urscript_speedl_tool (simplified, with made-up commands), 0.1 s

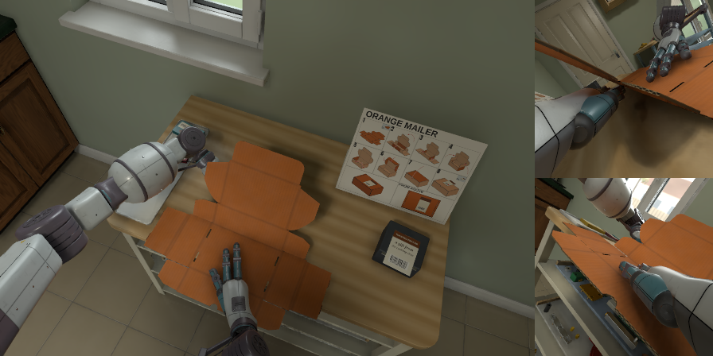R -37 1060 314, -4 94 35, -9 -35 93, 40, tips 74 127 93, 37 179 117, 6 194 119. L -49 1029 589, 29 93 -21, -76 36 54, 35, tips 67 -128 94, 37 -177 119, 6 -190 126. Base. Camera 1823, 5 82 57, 100 -6 0

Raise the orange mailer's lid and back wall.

right: speedl(in_tool([0.000, 0.000, 0.000, 0.00, 0.00, 0.00]), a=5)
right: rq_move(205)
right: set_thumb([0.000, 0.000, 0.000])
right: set_index([0.003, -0.015, 0.016])
right: set_middle([0.000, -0.004, 0.015])
left: speedl(in_tool([0.093, -0.030, -0.001, 0.00, 0.00, 0.00]), a=5)
left: rq_move(181)
left: set_thumb([0.000, 0.000, 0.000])
left: set_index([0.000, 0.000, 0.000])
left: set_middle([0.000, 0.000, 0.000])
set_base([0.000, 0.000, 0.00])
